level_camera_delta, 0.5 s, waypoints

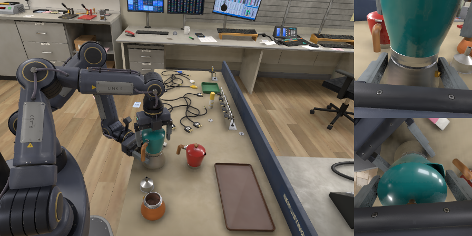R -63 524 616, -1 100 0, 93 1 37, 104. L -65 597 617, 84 11 -54, -54 0 -84, 80. Base. Camera 638, 3 56 82, 100 -5 0

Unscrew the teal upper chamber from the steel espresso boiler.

R500500500500500500461 L499504500501500503491 B500500500
